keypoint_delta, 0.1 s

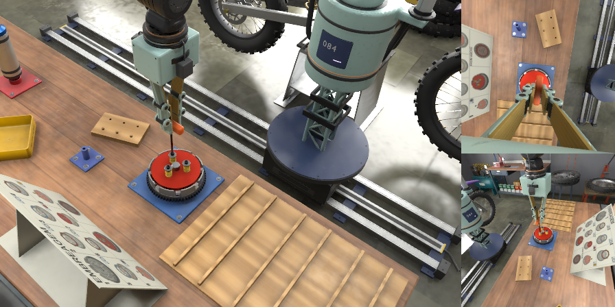R -101 745 757, 0 100 0, 64 0 77, 16. Base. Camera 960, 4 75 66, 100 -6 0

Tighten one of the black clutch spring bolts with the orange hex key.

R500501500504500518495500483 B500500500
